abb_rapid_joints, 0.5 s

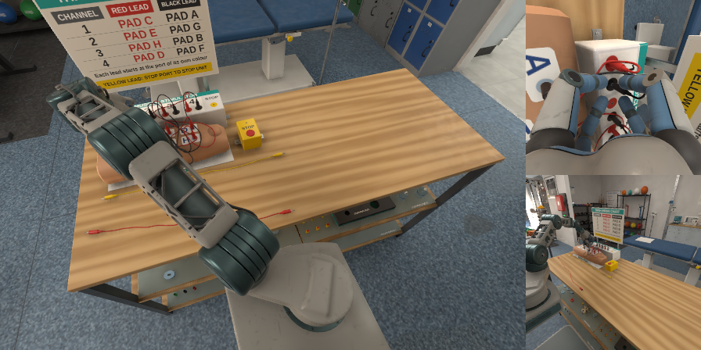R joints -57 23 51 57 25 37 57, 741 390 947, 60 -1 -80, 56 -71 43, 31, tips 0 -25 157, 25 0 157, 0 25 157, -25 0 157. Torso joints 565. Base. Head -18 56. Camera 7 141 1525, 53 -17 -83, -31 -95 0
MoveAbsJ [-57.0,23.1,51.3,57.3,25.4,37.3,57.5], vmax, fine, tool0;
g_MoveTo 30.9;
Set_thumb [0.0,-25.1,157.2];
Set_index [24.5,0.0,157.0];
Set_middle [0.0,24.8,157.2];
Set_ring [-24.9,0.0,157.4];
Set_torso [564.8];
Set_base [0.0,0.0,0.0];
Set_head [-18.1,55.8];

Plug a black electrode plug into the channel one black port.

MoveAbsJ [-51.0,16.7,55.9,45.6,27.1,47.9,54.6], vmax, fine, tool0;
g_MoveTo 29.3;
Set_thumb [0.0,-24.4,157.4];
Set_index [23.6,0.0,157.0];
Set_middle [0.0,23.8,157.2];
Set_ring [-22.8,0.0,157.2];
Set_head [-18.0,55.8];
